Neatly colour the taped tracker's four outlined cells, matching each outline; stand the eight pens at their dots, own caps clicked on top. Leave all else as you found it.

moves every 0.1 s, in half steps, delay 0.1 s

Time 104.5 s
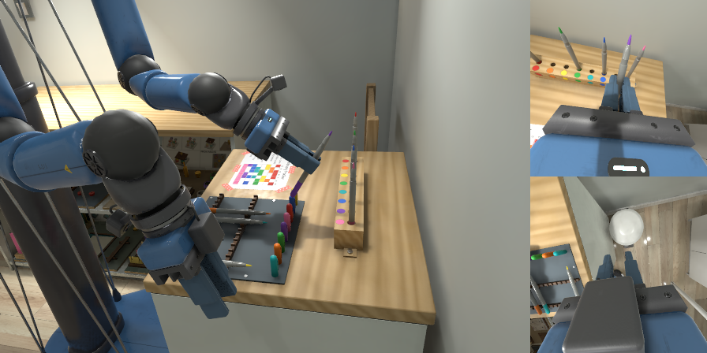C529 R479592339533594493478500402024e395552387 L519582409581556482478500402010e421550482

L555492488492500463500
L549494491492500463500
L541500493492500467500
L531508493493500471500
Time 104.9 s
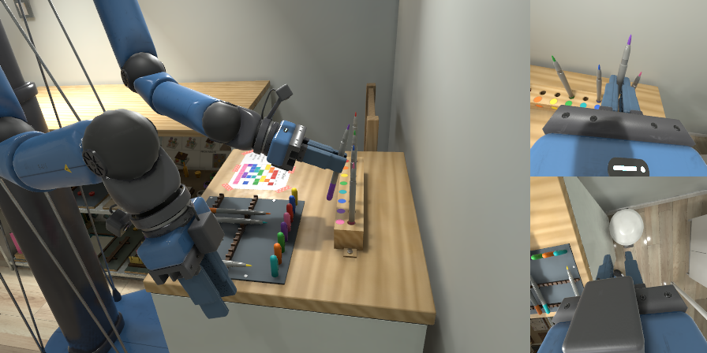C529 R479592339533594493478500402024e395552387 L530580406592534480479500402010e425549478

L523514495494502475500
L514516497496502482500
L508514498497500488500
L504506499
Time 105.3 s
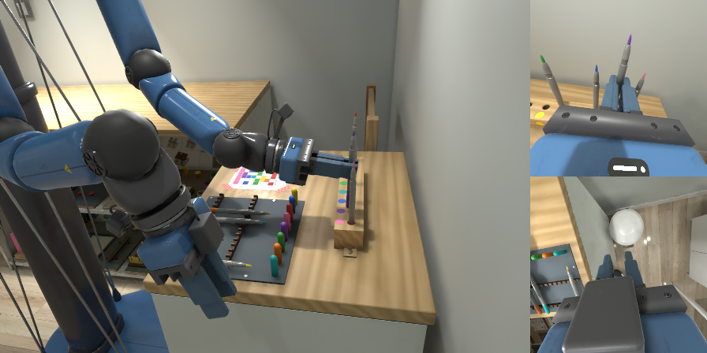C529 R479592339533594493478500402024e395552387 L535584405596515478478500403010e429546474

L500502500
hold
hold
hold
L500500500
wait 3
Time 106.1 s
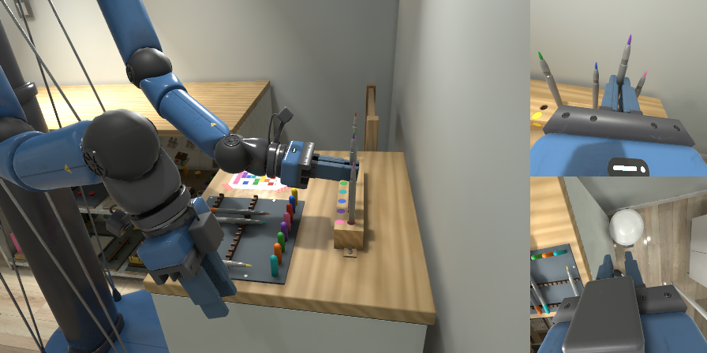C529 R479592339533594493478500402024e395552387 L536584405597513478478500402010e430545473

L500502502500500498500
L500506502
L500512502
L500514500
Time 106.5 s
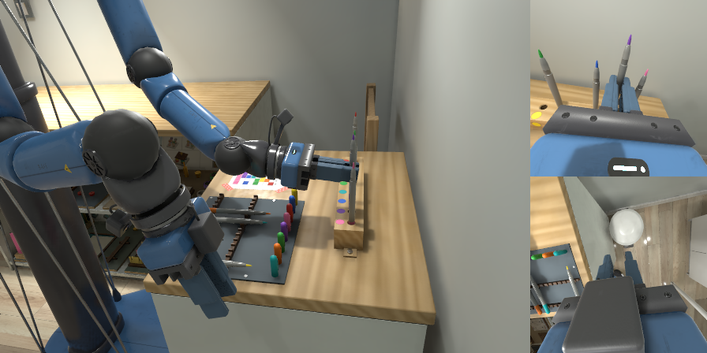C529 R479592339533594493478500402024e395552387 L536585405597512478478500402010e431545472

L500512500
L500508500
hold
hold
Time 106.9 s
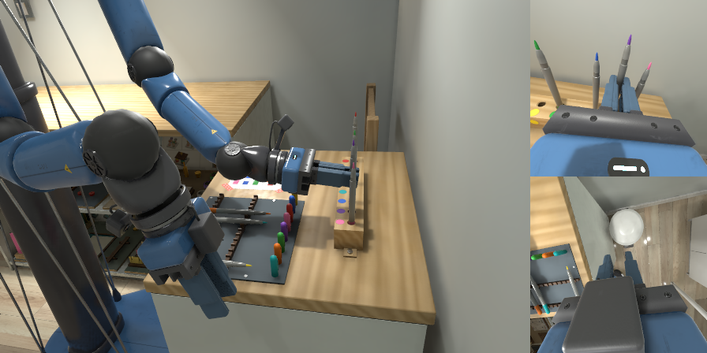C529 R479592339533594493478500402024e395552387 L536588405597512478478500402010e432544471

hold
L498508500
L498518500
L500526500
L500528500
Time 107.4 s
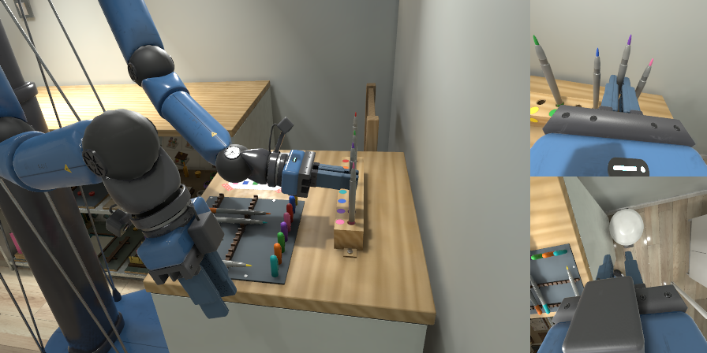C529 R479592339533594493478500402024e395552387 L536590405597512478478500402010e433544470

L500520500
L500510500500500500512
L500506500
hold
